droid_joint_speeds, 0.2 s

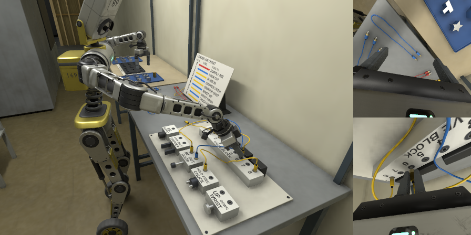R joints 85 56 -104 58 83 -38 23, 629 -494 957, 58 -13 -81, 22 97 0, 11. L joints 107 106 -93 125 93 -103 -21, 260 440 1067, 0 0 -100, 64 77 0, 110. Torso joints 475. Base. Camera 282 -1121 1491, 12 86 -49, 99 -14 0

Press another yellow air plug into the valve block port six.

[-0.01, 0.02, 0.00, 0.03, -0.02, 0.01, 0.02, 1.00, 0.00, 0.00, 0.00, 0.00, 0.00, 0.00, 0.00, 0.00, 0.000, 0.000, 0.000, 0.00]
